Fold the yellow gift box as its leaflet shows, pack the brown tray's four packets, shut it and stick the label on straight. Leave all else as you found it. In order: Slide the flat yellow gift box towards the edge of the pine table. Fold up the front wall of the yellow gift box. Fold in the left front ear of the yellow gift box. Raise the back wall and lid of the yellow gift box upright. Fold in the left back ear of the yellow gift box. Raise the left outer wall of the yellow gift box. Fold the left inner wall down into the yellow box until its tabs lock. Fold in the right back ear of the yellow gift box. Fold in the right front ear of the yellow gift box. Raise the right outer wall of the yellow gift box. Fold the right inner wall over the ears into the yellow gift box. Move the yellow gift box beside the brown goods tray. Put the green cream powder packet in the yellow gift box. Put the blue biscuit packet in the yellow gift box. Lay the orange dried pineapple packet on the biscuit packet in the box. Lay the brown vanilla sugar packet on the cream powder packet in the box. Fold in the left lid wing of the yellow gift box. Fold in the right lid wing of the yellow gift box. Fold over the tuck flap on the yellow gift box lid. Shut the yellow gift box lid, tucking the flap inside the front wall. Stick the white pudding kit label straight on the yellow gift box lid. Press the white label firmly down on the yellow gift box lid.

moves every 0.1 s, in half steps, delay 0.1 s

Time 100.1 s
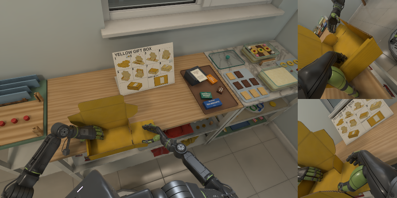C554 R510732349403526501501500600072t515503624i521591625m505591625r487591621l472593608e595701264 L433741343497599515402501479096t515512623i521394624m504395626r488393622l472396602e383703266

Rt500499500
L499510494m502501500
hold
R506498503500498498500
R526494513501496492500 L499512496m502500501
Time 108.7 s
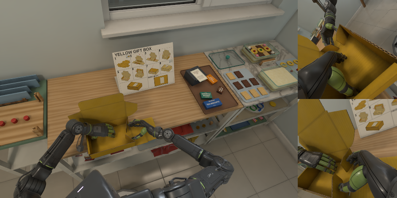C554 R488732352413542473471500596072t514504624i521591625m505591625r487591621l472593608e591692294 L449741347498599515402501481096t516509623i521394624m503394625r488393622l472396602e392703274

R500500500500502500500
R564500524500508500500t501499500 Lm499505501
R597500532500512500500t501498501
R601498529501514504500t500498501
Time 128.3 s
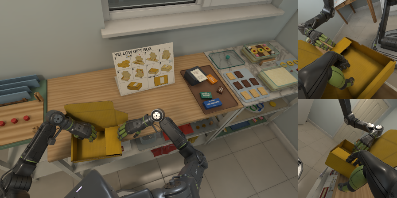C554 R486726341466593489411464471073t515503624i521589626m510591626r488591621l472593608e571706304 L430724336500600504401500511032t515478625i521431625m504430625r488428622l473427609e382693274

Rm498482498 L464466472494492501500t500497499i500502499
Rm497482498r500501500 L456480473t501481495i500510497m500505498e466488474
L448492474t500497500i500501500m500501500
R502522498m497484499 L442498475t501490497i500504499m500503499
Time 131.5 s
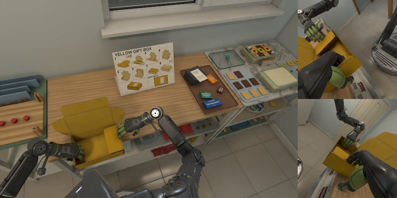C554 R485726344467594488412465470072t515503624i521591626m506589626r487591622l472593608e568706306 L418737313500600501402500479027t515474625i521433625m504432625r488431622l473430609e368700244

L506500487
Ri500500499m497493499
hold
Rm497493500 Lt500496500i500504500m500503500r500504500l500504500
Ri500499500m497493500 L500498502t500494500i500506500m500505500r500506500l500505500
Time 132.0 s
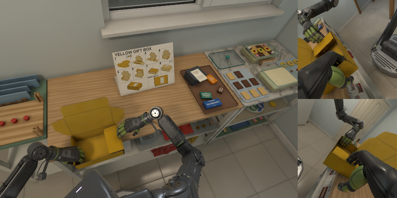C554 R485727344467594487412465469073t515503624i521591625m505589625r487591622l472593608e568706306 L419737310500600500403500478027t515474625i521433626m504432625r488431622l473430609e367700240

Lt500494500i500506500m500505500r500506500l500506500
Rm496494500 Lt500495500i500506500m500505500r500506500l500506500
Rm497494501 Lt500495500i500506500m500505500r500506500l500506500
Rm497494501 Lt500495500i500506500m500505500r500506500l500506500
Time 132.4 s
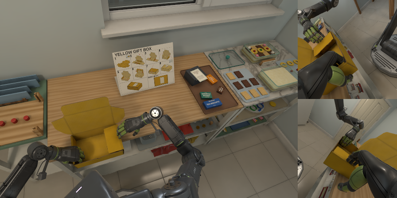C554 R485727344467594487412465469073t515503624i521591625m504589625r487591622l472593608e568706306 L419737310500600500403500478014t515468625i521439626m504438625r488438622l473437610e367700241

Ri500499501 Lt500495500i500501499m500505500r500506499l500506500
Rm497494501 Lt500499500m500505500r500506499l500506500
Lm500503500r500505500
Rm497495501 Lt501489496i499509498m500502498r500501500l500503500
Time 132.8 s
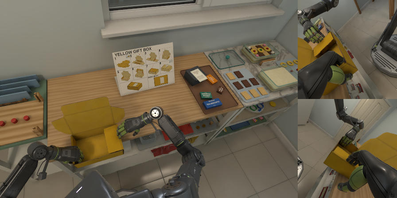C554 R485727344467594487412465469073t515503624i521591626m504590625r487591622l472593608e568706306 L420737310500600500403500478007t515465625i521441626m504444626r488446622l473445610e367700241

Lt503476491i499514496m500505497r500503499
Lt504468484i499518493m500508495r501505498
Lt504469485r501505498
Rm497495500 Li499518493r501506497
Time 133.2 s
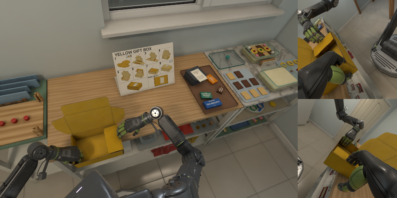C554 R485727344467594487412465469073t515503624i521591626m504590625r487591622l472593608e568706306 L419737310500600500402500478003t515462624i521443626m504444625r488446622l472447610e367700241

Lt503470486
Ri500498500
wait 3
R497510506i500498500m497496501 L497500506496500499500
R496508513 L494500515489500495500
R494508517 L491500523483502494500
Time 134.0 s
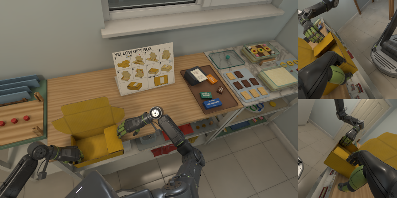C554 R485727344467594487411465469073t515503624i521591625m504590625r487591622l472593608e568706307 L419737310500600498402500478003t516462624i522443626m504445625r488447622l473447610e367700242

R493508521 L490500530479502493500
R493508525500506498500 L490500532475502491500i497518492m501507498r501504498
R493508523 L492498531475500491500
R493508523 L492498531475500493500
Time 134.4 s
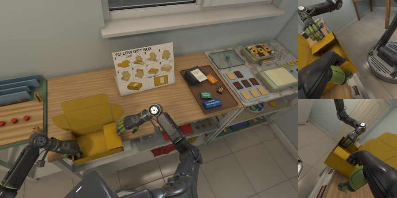C554 R483726349468594487411465470073t515503624i521591625m503591626r487591622l472593608e565705309 L417737315506598483402503479003t516462624i521443626m504445624r488447621l473447610e371700252

R493508521499506496500m498496500 L492498529477502493500
R494508519 L493498525479502495500t502470486m500507496r500503499
R496508515 L495498521481500496500
R497508508m498496500 L498498512490500497500
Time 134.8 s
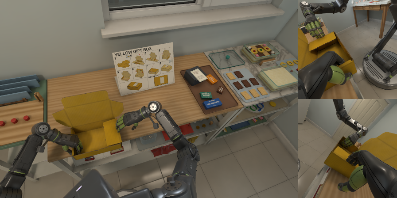C554 R482726354468594488411465472073t515503624i521591625m504590626r487591622l472593608e562704312 L416737321511593466402505480003t515462624i517444626m504445625r488447621l473447610e376698263

hold
hold
Li503519492m501506498
L500498498498498500500
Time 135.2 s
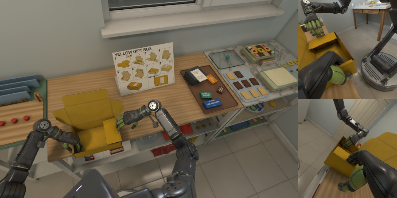C554 R482726355468594488410466472073t515503624i521590625m504590625r487591622l472593608e561704313 L416737323513592462402505480003t515462624i517444626m503445624r488447621l473447610e378697266

Rm499497500 L500498498494498499500
L498500500488500498500
R497506496500502502500 L498500500481502494500
R493496493498500512500m498497500 L498500500477502493500t499470486i494518492
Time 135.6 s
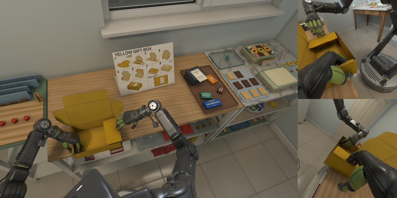C554 R482727355468594488410466472073t515503624i521590625m504590625r487591622l472593608e561704313 L416737323514590458402505479003t517463624i526444626m504445625r488447621l473447610e379697268

R488490487495498521500 L498502500477500495500
R485490480493498523500 L500506500477500495500
R482494472493500523500m500501500 L500510500477500495500
R480500468493502523500i500501500m501502500 Lt503468485m500506497
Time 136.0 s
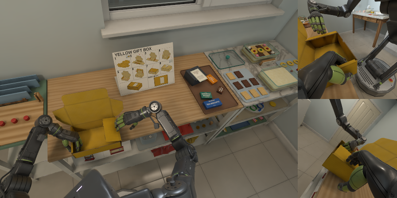C554 R480725353456589484416453471071t515503624i521589625m502587625r487591622l472593608e560707310 L415736323516584447402506479004t516463625i524444626m504445625r488447621l473447610e383695274

R478504469494504519500m501503500 L499516494483498496500
R478504469496502513500
R478502469497500508500i500501500m501502500
R480502468497500504500
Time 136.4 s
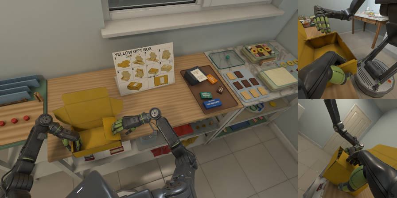C554 R475725346444581482423441475072t515503624i521590625m503590625r487591622l472593608e560712304 L415735324517583446402506479003t516463625i524444626m503446625r488447621l473447610e383694275

R480506472498500500500m501501500
R484510482503500492500
R485514490506500485500
R487516494506500481500
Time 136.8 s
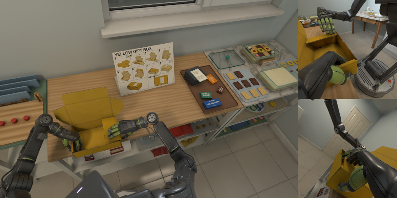C554 R471726340444581482423441475073t515503624i521591625m504591625r487591622l472593608e560714301 L416736324517583446402506479003t516463625i524444626m503446625r488447621l473447610e383694275

R489516495507498477500
R494514499509498475500
R496516501511496472500
R498516500510496470500
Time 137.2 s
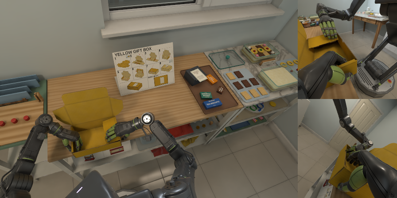C554 R470729339458590486415456471074t515503624i521591625m504591625r487591622l472593608e560712304 L416736324517583446402507479003t516463625i524444626m503446625r488447621l473447610e383694275

R498514500509496475500
Ri501498500
R498504502501500496500m500499500
hold
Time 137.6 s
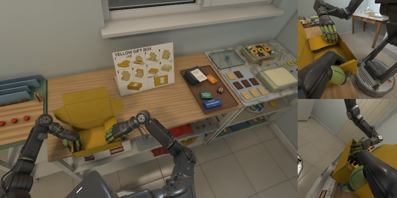C554 R470732339474596491410472467074t515503624i521592625m504591625r487591622l472593608e558709308 L416736324517583447402507479003t516463625i524444626m503446625r488447621l473447610e383694275

Ri500498500
R500500500500500498500t500505500m500495500r500495500l500495501
R500502502501498494500
R503504504505498489500t500505500m500500501r500495500l500494501
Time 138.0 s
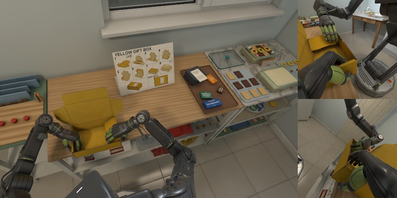C554 R470732339475596491409473467070t515505624i521591625m504589625r487588622l473589609e558709309 L416736324517583447402507479003t516463625i524444626m503446625r488447621l473447610e383694275

R503504504505498489500t500505500i500499500m500501500r500495500l500494500
R502504502505496489500t500505500r500495500
R501506504504496487500t500504500r500495500l500496500
R501506504504498487500t500504500r500501500l500495500
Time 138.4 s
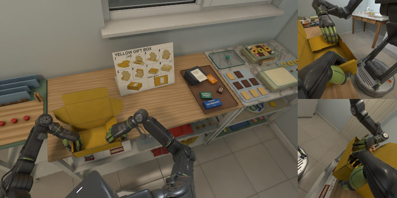C554 R471733340483598494409482464065t515511624i521591625m504590625r487583622l473582609e557708311 L416736324517583447402507479003t516463625i524444626m503445625r488447621l473447610e383694275

R500504502505498489500t500504500l500495500
R500502502505498489500t500504500l500496500
R500504502505498489500t500503500l500495500
R500504502503498490500t500503500l500495500
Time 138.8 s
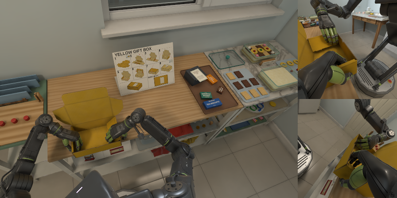C554 R472734340491600497408491462060t516516624i521591625m504590625r487585622l473576609e556706313 L416736324517583447402507479003t516463625i524444626m503445625r488447621l473447610e383694275

R500506502501498492500t499503500l500495500
R500506502501498496500t499498500i500497501l499499500
R502506502501498496500t500505499i500493501m500498500r500499500l500514500
R504506503501500496500
